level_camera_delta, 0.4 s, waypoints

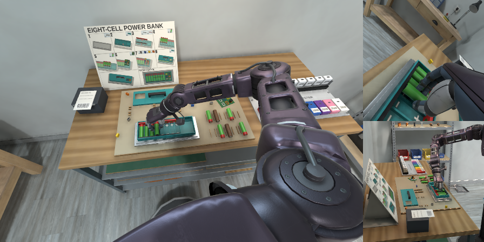R -108 557 331, -6 100 0, -99 -5 -13, 15, tips 12 25 105, 20 52 106, 5 52 106, -8 36 47, -18 35 43. Base. Camera 613, 0 84 55, 100 0 0

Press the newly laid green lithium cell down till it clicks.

R500499500499500500507t500497500i499505500m500504500r500499500l500499501 B500500500
